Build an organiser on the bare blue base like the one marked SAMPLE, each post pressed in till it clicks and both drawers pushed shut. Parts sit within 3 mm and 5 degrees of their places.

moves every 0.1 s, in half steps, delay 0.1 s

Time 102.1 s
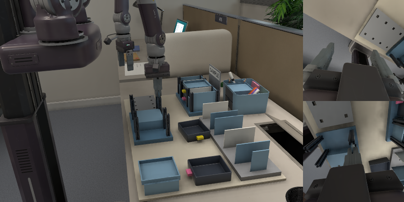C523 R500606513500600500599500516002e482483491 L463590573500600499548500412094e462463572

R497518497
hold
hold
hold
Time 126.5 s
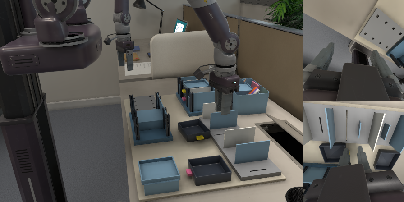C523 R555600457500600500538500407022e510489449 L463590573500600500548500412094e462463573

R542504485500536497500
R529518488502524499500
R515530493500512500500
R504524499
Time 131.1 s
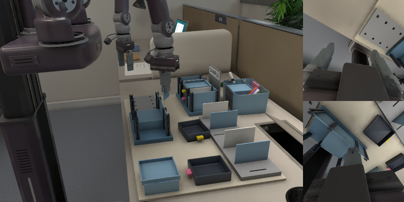C523 R506590489502600500591499459002e486468472 L463590573500600499548500412094e462463573

R422478544501462502500
R421478547501460502500
R420480545500460503500
R419482544500462503500
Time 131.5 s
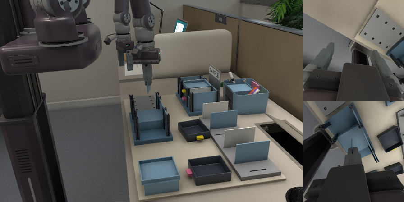C523 R490585499501600500599499487002e475463479 L463590573500600499548500412094e462463573

R423490543501464502500
R435518535501468502500
R451544526501476502500
R472554514501486502500
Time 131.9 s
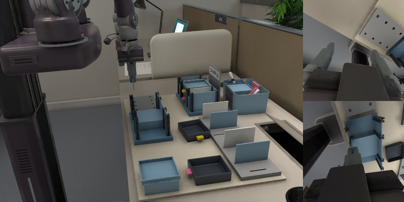C523 R475587507501600500599499511002e464463486 L463590573500600500548500412094e462463573

R488548505
R497528500
R499508498
hold
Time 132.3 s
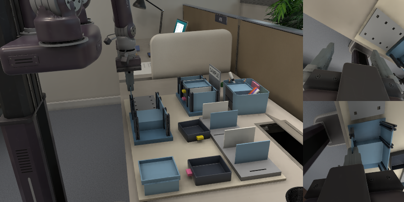C523 R473595509500600501599500515002e464471491 L463590573500600499548500412094e462463573

hold
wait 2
R500498500
hold
hold
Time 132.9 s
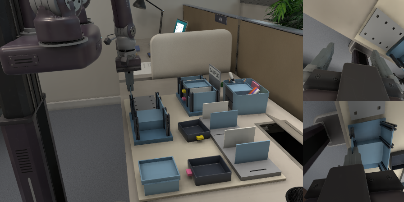C523 R473595509500600501599500515002e464471491 L463590573500600499548500412094e462463573

hold
R499504498
R500510500
R500512500
R500516500
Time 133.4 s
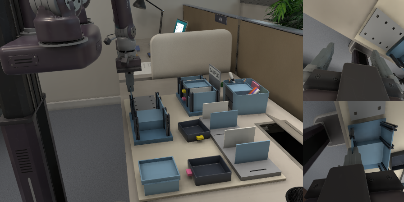C523 R473596509500600501599500515002e464472491 L463590573500600499548500412094e462463573

R500534497
R499554498
R499570498
R499574498
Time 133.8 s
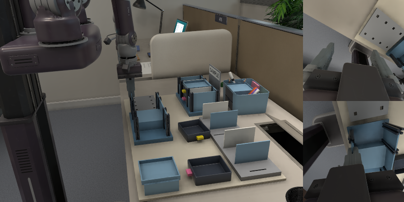C523 R473604509500600500599500515002e466479494 L463590573500600500548500412094e462463573

R499560498
R499538498
R499518498
hold
